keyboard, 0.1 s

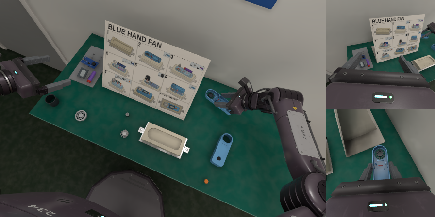R 297 696 336, -47 79 40, 65 0 76, 47. L -314 509 334, 62 48 62, 70 2 -71, 110. Base. Camera 776, 6 92 38, 100 -6 0

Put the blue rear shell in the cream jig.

R> a8 r4 s20 x3
